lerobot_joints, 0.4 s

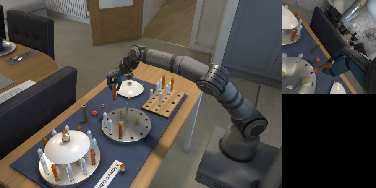R joints -40 40 -56 73 51 51 -32, 627 78 1021, 0 -1 -100, 98 20 -1, 5, tips 13 26 104, 13 51 106, 6 37 53. Torso joints 509. Base. Camera 143 774 1607, 36 -72 -59, -88 -47 4
{"j1.pos": -40.1, "j2.pos": 40.3, "j3.pos": -56.3, "j4.pos": 72.6, "j5.pos": 51.0, "j6.pos": 50.6, "j7.pos": -31.8, "grip.pos": 6, "thumb_x.pos": 12.7, "thumb_y.pos": 26.5, "thumb_z.pos": 104.4, "index_x.pos": 12.9, "index_y.pos": 51.1, "index_z.pos": 105.6, "middle_x.pos": 5.6, "middle_y.pos": 37.0, "middle_z.pos": 53.2, "t1.pos": 508.8, "forward.pos": 0.0, "left.pos": 0.0, "turn_left.pos": 0.0}

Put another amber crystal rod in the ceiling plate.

{"j1.pos": -38.8, "j2.pos": 49.4, "j3.pos": -50.1, "j4.pos": 70.3, "j5.pos": 54.6, "j6.pos": 42.5, "j7.pos": -30.0, "grip.pos": 0, "thumb_x.pos": 13.5, "thumb_y.pos": 35.1, "thumb_z.pos": 102.0, "index_x.pos": 14.2, "index_y.pos": 41.9, "index_z.pos": 102.6, "middle_x.pos": 5.6, "middle_y.pos": 37.0, "middle_z.pos": 53.1, "t1.pos": 508.8, "forward.pos": -0.1, "left.pos": -0.1, "turn_left.pos": 0.0}
